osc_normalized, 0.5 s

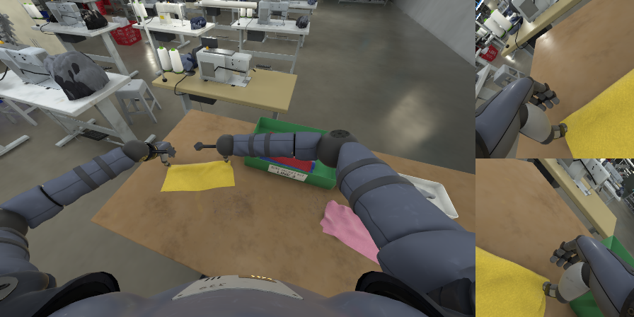R 592 51 44, 4 0 -100, 100 1 4, 37, tips 15 21 124, 21 73 125, 4 73 125, -13 74 121, -27 76 109. L 568 308 43, 3 0 -100, -100 2 -3, 37, tips 15 -21 124, 21 -73 125, 4 -73 125, -13 -73 122, -27 -75 109. Base. Head 0 52. Camera 126 0 621, 61 0 -79, 0 -100 0

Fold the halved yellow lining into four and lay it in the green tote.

[-0.126, 0.017, 0.176, -0.003, -0.004, 0.351, 0.05, -0.002, -0.034, 0.000, 0.000, 0.032, 0.000, 0.000, 0.019, 0.000, 0.000, 0.023, 0.000, 0.000, 0.020, 0.000, -0.008, -0.031, 0.175, 0.001, 0.002, -0.335, 0.05, 0.002, 0.028, 0.000, 0.000, -0.032, 0.000, 0.000, -0.020, 0.000, 0.000, -0.020, 0.000, 0.000, -0.032, 0.000, 0.000, 0.000, 0.000, 0.000, 0.000]
